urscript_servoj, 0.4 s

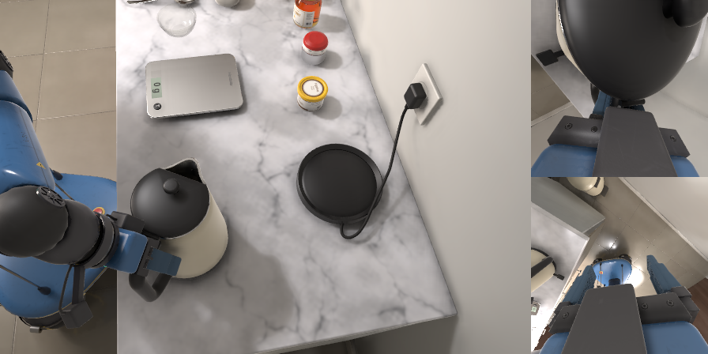R joints 0 49 65 0 -114 0, 683 -216 1143, 0 0 -100, 0 -100 0, 94. L joints -20 32 76 -22 -93 123, 666 97 1056, 35 27 -89, 88 24 42, 29. Torso joints 817. Camera 861 62 1645, -23 38 -90, 82 57 3
servoj([0.0005, 0.8529, 1.1429, -0.0005, -1.9960, -0.0017]) # right
rq_move(0) # right
servoj([-0.3405, 0.5586, 1.3269, -0.3857, -1.6174, 2.1490]) # left
rq_move(177) # left
set_torso([0.817])

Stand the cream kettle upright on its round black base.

servoj([0.0014, 0.8484, 1.1537, 0.0001, -2.0007, -0.0020]) # right
servoj([-0.3527, 0.5970, 1.3962, -0.4186, -1.7299, 2.1027]) # left
rq_move(217) # left
